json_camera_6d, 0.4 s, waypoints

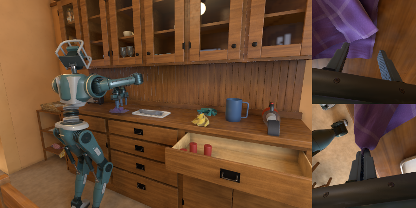R -361 28 1605, 3 98 19, 64 -17 75, 2. L -338 2 1792, 3 98 20, 55 -18 81, 56. Base. Camera 599, -3 -98 -20
{"right": {"position": [-0.361, 0.028, 1.605], "rotation": [-0.769, -0.101, 0.631, 0.638, -0.168, 0.751], "gripper": 0.002}, "left": {"position": [-0.338, 0.002, 1.792], "rotation": [-0.833, -0.088, 0.547, 0.553, -0.179, 0.814], "gripper": 0.056}, "base": [0.000, 0.000, 0.000]}

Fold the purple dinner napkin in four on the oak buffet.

{"right": {"position": [-0.360, 0.031, 1.604], "rotation": [-0.769, -0.103, 0.630, 0.638, -0.168, 0.751], "gripper": 0.003}, "left": {"position": [-0.305, 0.021, 1.778], "rotation": [-0.828, -0.089, 0.554, 0.560, -0.178, 0.809], "gripper": 0.056}, "base": [0.000, 0.000, 0.000]}
